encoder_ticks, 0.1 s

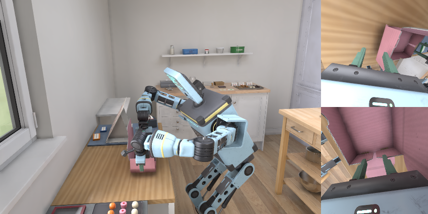R joints 149 32 -116 110 -72 72 -3, 474 -134 882, 0 1 -100, 96 -29 -1, 46. L joints 130 42 -93 81 -60 82 -159, 572 194 917, -13 -44 -89, -26 -85 46, 50. Torso joints 323. Base. Camera 821 1338 1567, -29 -92 -27, -95 31 -3
3738,2413,727,3302,1226,2864,2014,46,3524,2531,985,2973,1369,2977,234,50,323,0,0,2048

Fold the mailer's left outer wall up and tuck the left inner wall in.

3719,2408,713,3300,1211,2850,2015,50,3489,2522,989,2987,1370,2936,239,50,321,0,0,2048
